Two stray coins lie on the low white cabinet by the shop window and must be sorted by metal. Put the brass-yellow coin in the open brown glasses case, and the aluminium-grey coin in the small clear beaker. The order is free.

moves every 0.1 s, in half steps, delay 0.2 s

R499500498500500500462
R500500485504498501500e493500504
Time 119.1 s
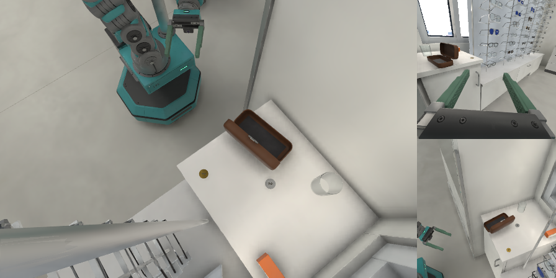C572 R468652365490507401401504510080e430607439

R502500468508496502500e484500513
R505500448513494505500e477494486
R507500432516490504500e464488439
R507500423516486502500e456488429
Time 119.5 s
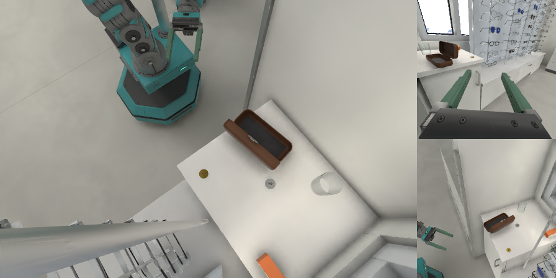C572 R469652358492512401400502509062e428607439

R508500428514484501500e455494448
R504498433510484501500e461498474
R504498435508482500500e470498497
R505498437506480500500e481500510
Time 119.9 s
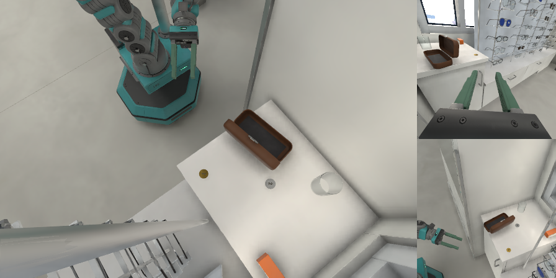C572 R470652343501522402400500499042e420605427

R505498439504480501500e492502515
R505500439504480501500e506502518
R505500437502478499500e521502516
R503500439502478499500e522500503
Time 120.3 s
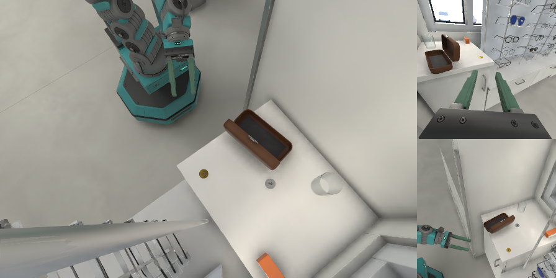C572 R471651329513525404401500486042e420605430

R503504441504478501500e504498474
R504506441504476501500
R507502440506474501500
R505496439506472501500
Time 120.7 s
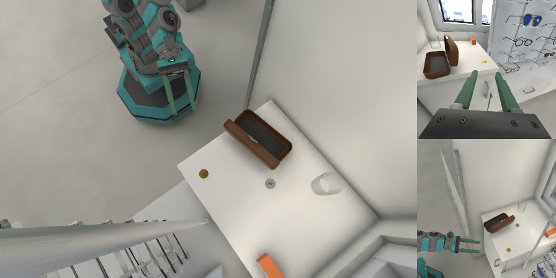C572 R472652318525527407404500474042e423605428

R504494441508470502500
R502498443513468505500
R501498447515468508500
R501498455516468510500
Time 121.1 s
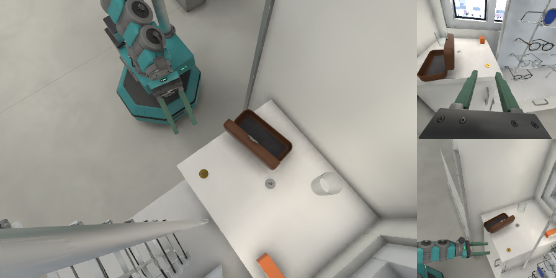C572 R474652305543533416411500455042e412604411

R501498457515470512500
R502498461515468512500
R503500462515468512500e511490424
R505500462514468512500e512494419
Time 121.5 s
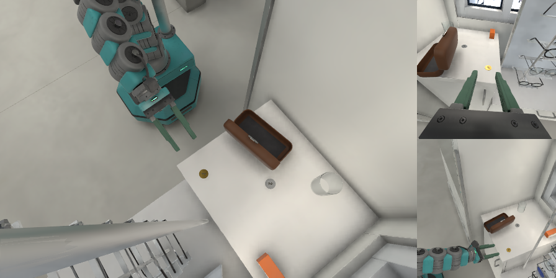C572 R474652295556547432423499436042e412601399

R513510458512472511500
R530528456510480511500
R544544457508490510500
R544544466506496508500
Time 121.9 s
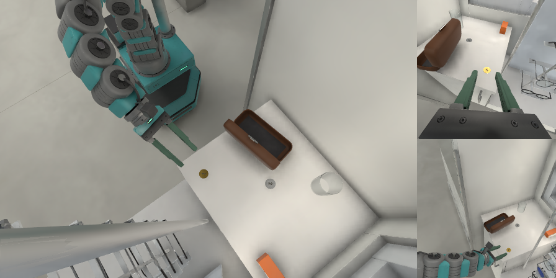C572 R478655285564560452440500420042e418600377

R533530477503498505500
R517520488
R505512495
R500504500
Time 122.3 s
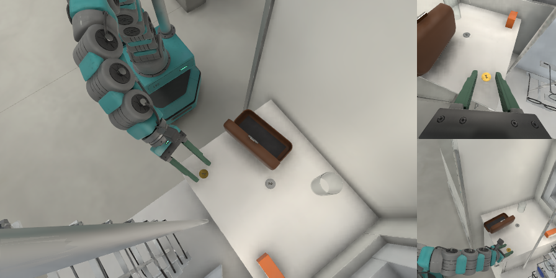C572 R485663280562565455441500419042e425603369

hold
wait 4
R500496502
hold
hold
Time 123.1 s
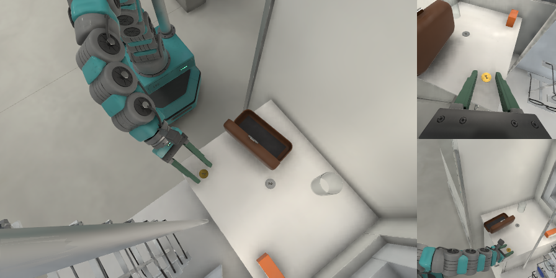C572 R485664279562565455441500419042e425604368

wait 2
R500502500
R500504498
R500506498
R500506498
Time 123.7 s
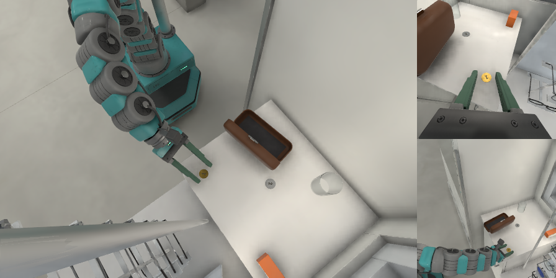C572 R485664279562565455441500419042e426605368

R500506498
R502506499
R500498500
hold
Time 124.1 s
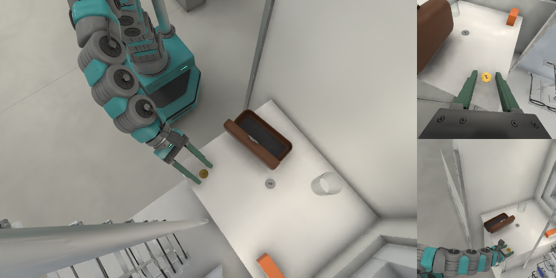C572 R486665279562564455441500419042e426605367

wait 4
R500498502500500500474
hold
hold
hold
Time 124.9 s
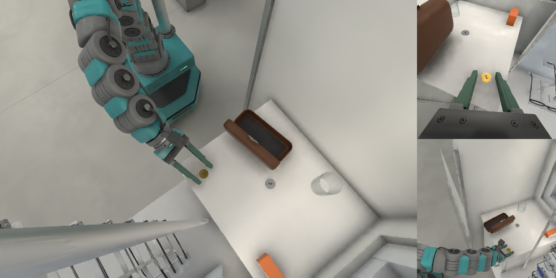C572 R486665279562565455441500419042e426605367

hold
hold
hold
hold
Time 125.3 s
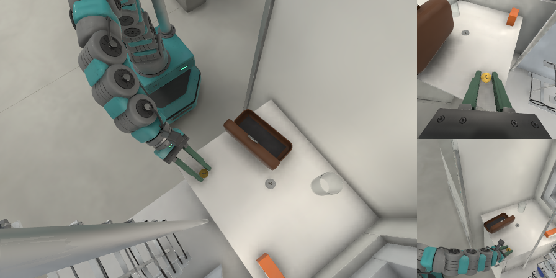C572 R486665279562565455441500419024e426605367

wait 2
R498478501
R500454502
R503428505
R508412510
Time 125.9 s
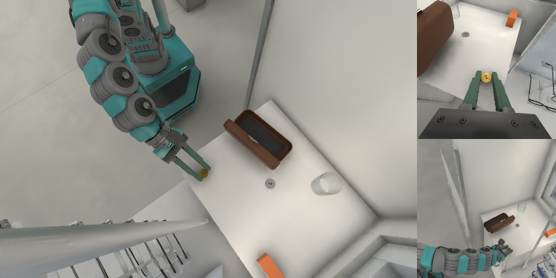C572 R486660279562565455441500419024e427603369

R519404521
R534414537502502500500
R548430553505506505500
R560450565510510511500
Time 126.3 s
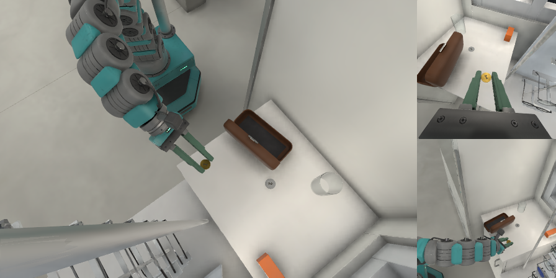C572 R489644282561565455441500419024e429599372

R566468572510510511500
R568482573510508509500
R568496575510508509500
R565510570510510511500
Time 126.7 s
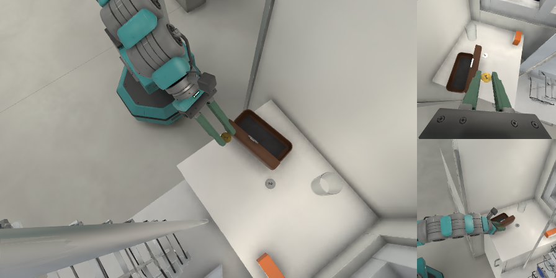C572 R505634299552573455434500424024e446595385

R552532556508508508500e546508536
R535552542e532512535
R518568525e525518533
R509574513
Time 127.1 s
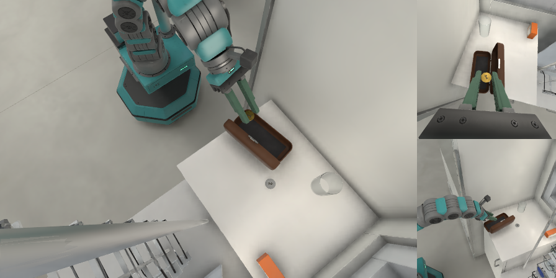C572 R516641311545578457431500428024e456597394

R503578505
R498572501
R496560501
R498544501
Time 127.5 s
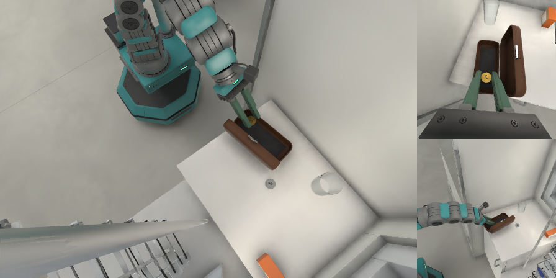C572 R518656312545578457431501428024e460601398

R500522500
R498506500
hold
hold
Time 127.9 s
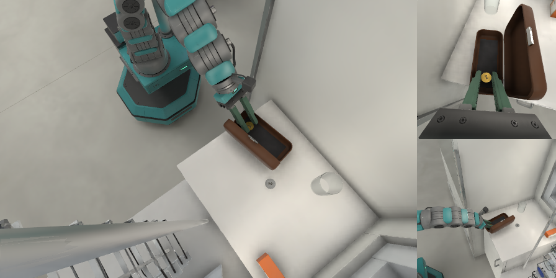C572 R518664313545578457431500428024e461604399

R498498500500500500510
R498498500500500500506
hold
hold
hold
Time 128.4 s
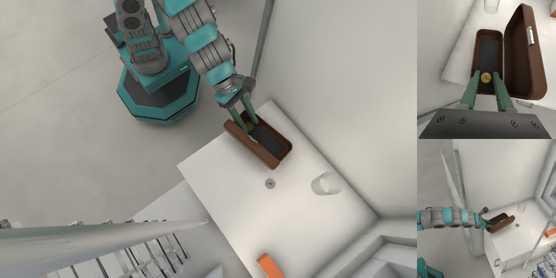C572 R518664313545578457431500428034e462604399

hold
R498494500
R498476500
R500454498500498500500
R503426497499494498500
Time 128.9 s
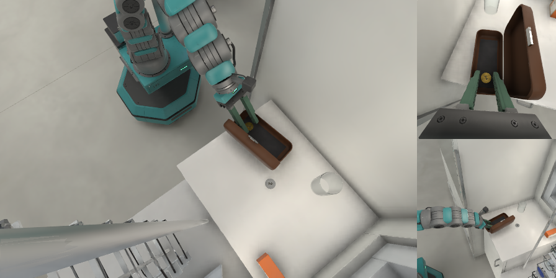C572 R518662312545578457430500428030e461604398

R504406493499492498500
R501396480499492498500
R496404468499490498507
R487432451498482493500
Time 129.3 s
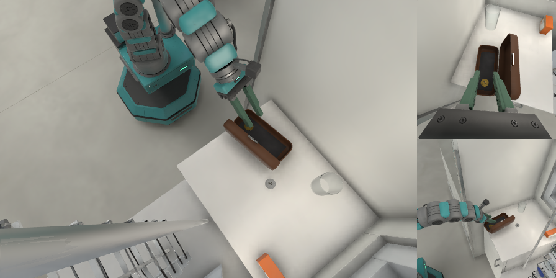C572 R519646311547578458433500425030e459600396

R480460439495472488500
R475486426496466484500
R475502419494466484500
R475516417493466486500
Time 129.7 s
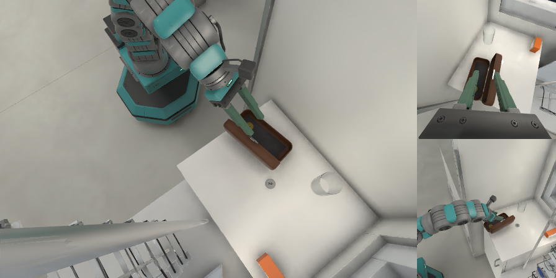C572 R515633298559573466449501414037e446598374

R481524421493466486500
R494540426493468486500
R512552435495470486500
R534566449497474487500
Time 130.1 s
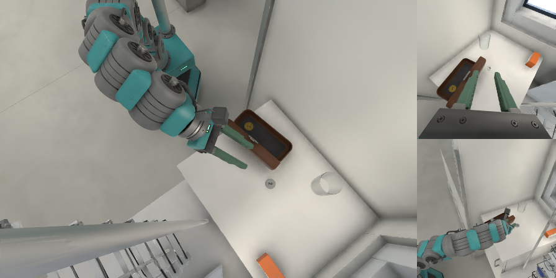C572 R512639280573565479472500404037e436608349

R549574461497476487500
R554572474499478489500e527574433
R549562486498480491500
R548546506498482493500
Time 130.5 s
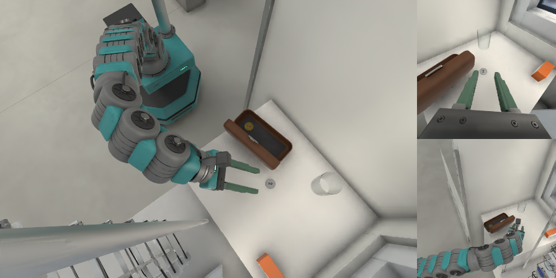C572 R519653271580559492489501401037e436622333

R539532518499486498500
R525518517500492500500
R511508507
hold
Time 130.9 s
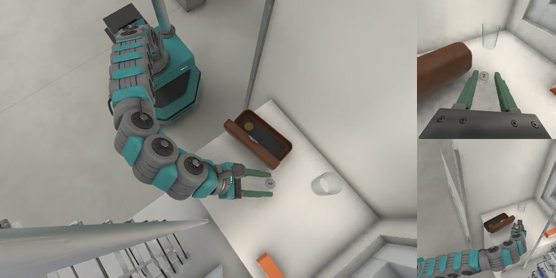C572 R529663272583556502502500400037e443633325

R500500502
R498498501
hold
hold
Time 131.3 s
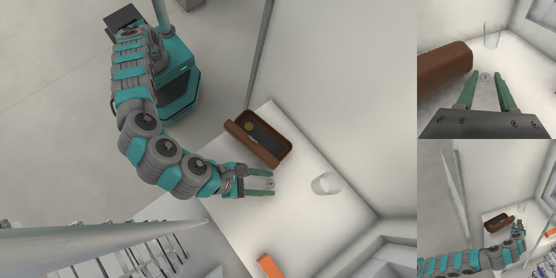C572 R530664273583556502502500400037e443633325

hold
R501502502
R503504505
R503506505
R503504503
R502504500
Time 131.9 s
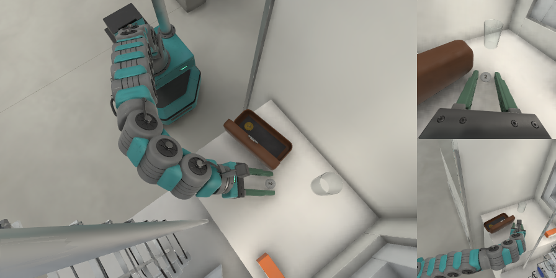C572 R530665273583556502502500400037e443632326

R500502500500500500481
hold
hold
hold
hold
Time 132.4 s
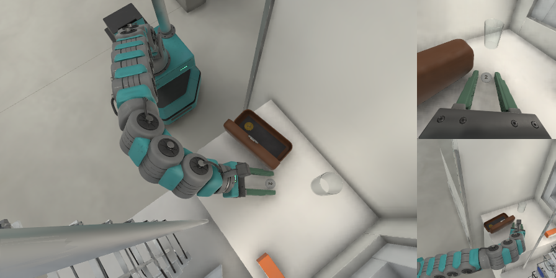C572 R530665273583556501502500400037e444633325

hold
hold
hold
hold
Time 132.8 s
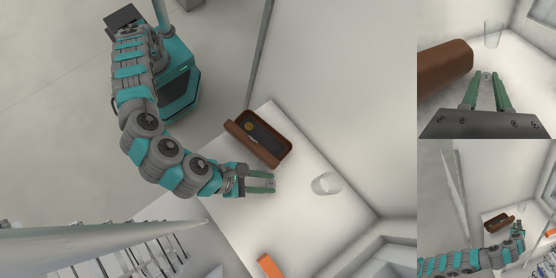C572 R530665273583556501502500400026e444633325

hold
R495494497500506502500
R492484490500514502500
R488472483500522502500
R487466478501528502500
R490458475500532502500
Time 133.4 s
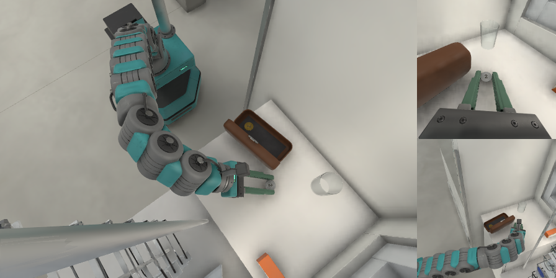C572 R529663271582557496495500400027e443630327

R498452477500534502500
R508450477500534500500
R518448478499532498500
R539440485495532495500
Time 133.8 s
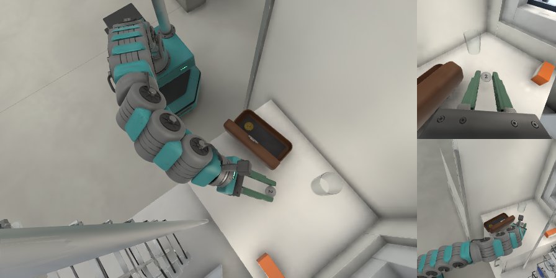C572 R528653265577558475468501405027e446622336

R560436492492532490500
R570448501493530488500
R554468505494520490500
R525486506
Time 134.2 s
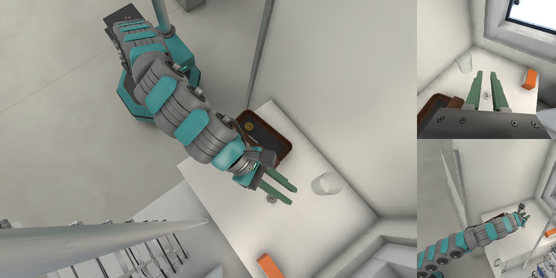C572 R540641263572553455447500415018e456620343

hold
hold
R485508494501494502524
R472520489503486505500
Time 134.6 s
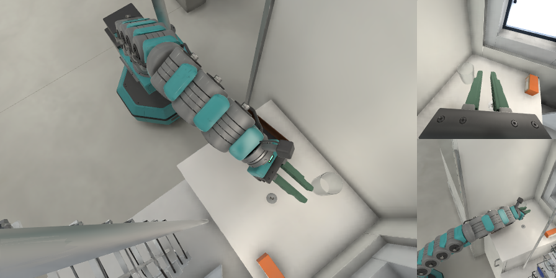C572 R543639263572551452445500417018e459619345

R460534486503478505500
R453548490504474507500
R452564496504476507500
R459572508504480507500
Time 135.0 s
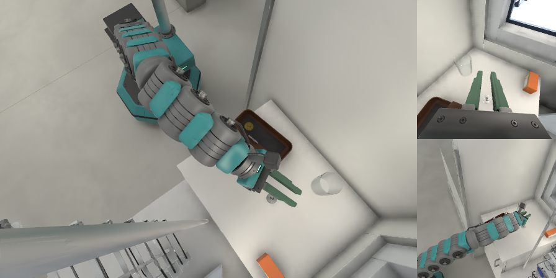C572 R537645261575554462455500411021e454622339

R473564518503486505500
R485554519501492504500
R495534511
R501518502
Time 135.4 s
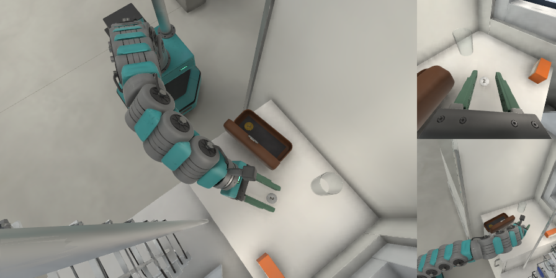C572 R529661263577558473467500406042e447624336

hold
hold
hold
hold
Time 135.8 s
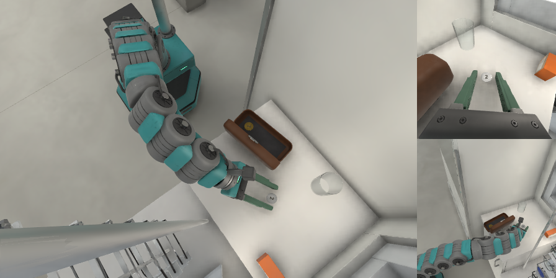C572 R530664263576559473467500405042e448625337

R502502499
R503506497
R502506499
R502504499500500500476
R502502500
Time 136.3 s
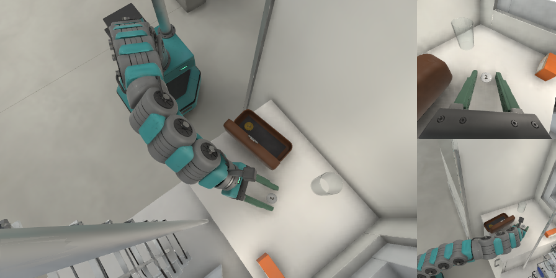C572 R530665263576559473467500406042e448626336

hold
hold
hold
hold
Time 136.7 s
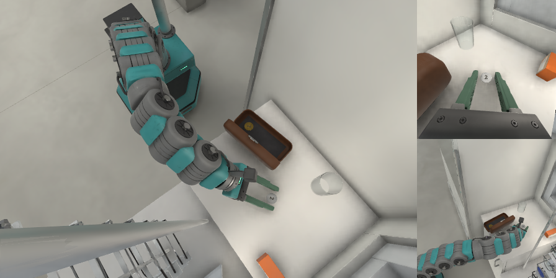C572 R531665263577559474468500405035e448626336

hold
hold
R498484493500502498500
R495464486499504496500
R498440483498504493500
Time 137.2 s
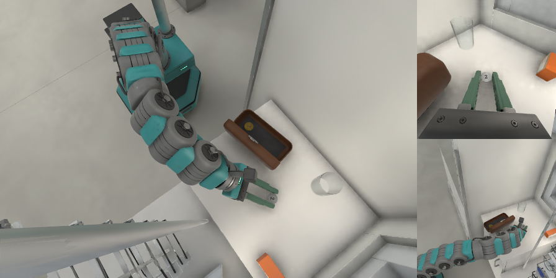C572 R531665263577559474467500405026e448626336

R508426485496506491500
R530420497496510491500
R550424513496512491500
R565438527496512493500
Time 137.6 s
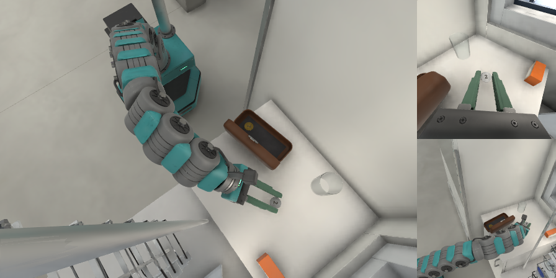C572 R532652259578555469463500407026e448626333

R574456535498514493500
R576474536497514495500
R572490533497516497500
R563512526500518502500
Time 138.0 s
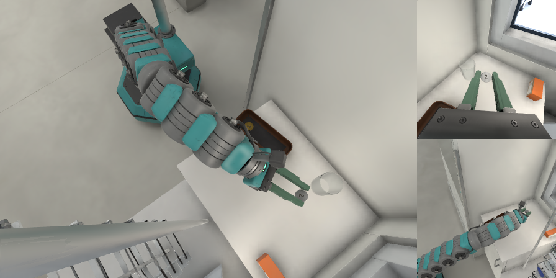C572 R547640265577550461454501411026e459624340

R554526522503518505500
R540530514503516505500
R525522508501512504500
R509512504501508502500
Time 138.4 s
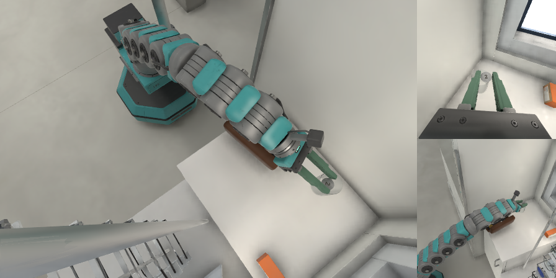C572 R560644270570552452443500418026e472625347

hold
hold
hold
hold
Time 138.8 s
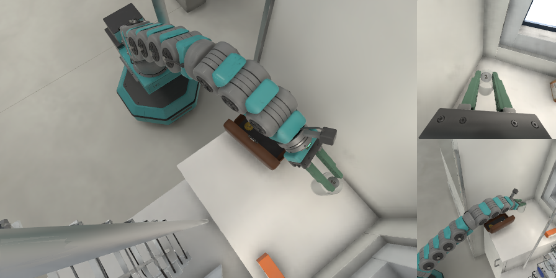C572 R563647271567554449439500420026e474625349

hold
hold
R496498499
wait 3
R498498501500500500510
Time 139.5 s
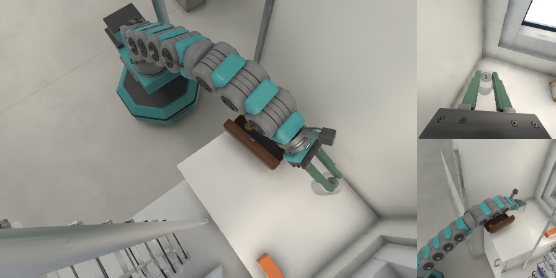C572 R562647270567554449440500420026e474625348

R498498501500500500509
hold
hold
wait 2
R493490504
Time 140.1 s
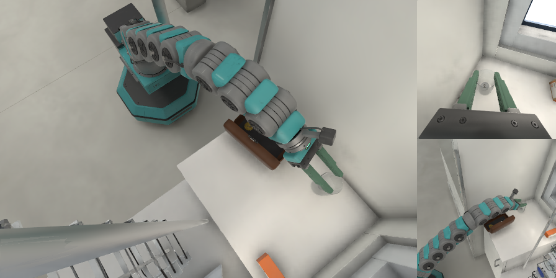C572 R562647271567554449440500420035e474625349

R481476512
R466458522500502500500
R450446533
R438438540500504500540
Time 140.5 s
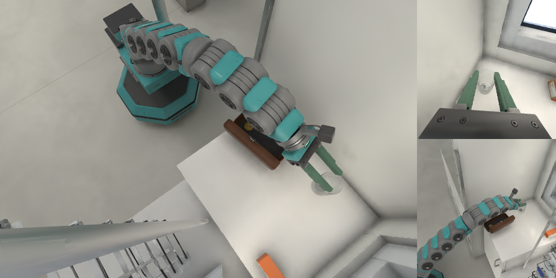C572 R560643272567554449439500420035e471621352

R431436544502508500540
R431442546503508503540
R431450544503508505540
R441456539503506505536
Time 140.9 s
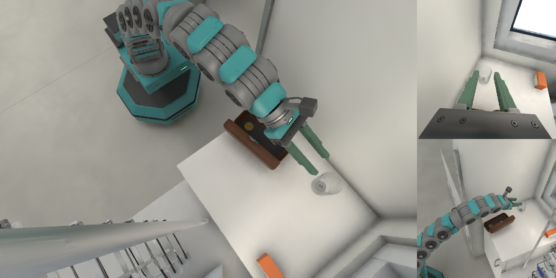C572 R549632280566553446437500423035e465610364

R456466528501504502500
R472482514
R488492505
R496496501
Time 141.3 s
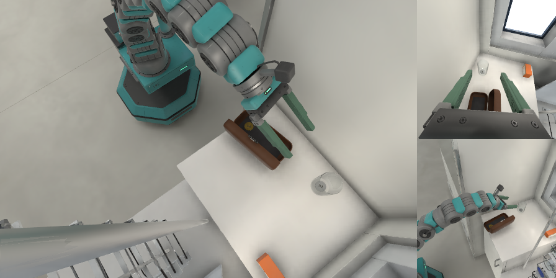C572 R536622289562555444433500426076e458600376

hold
hold
hold
hold
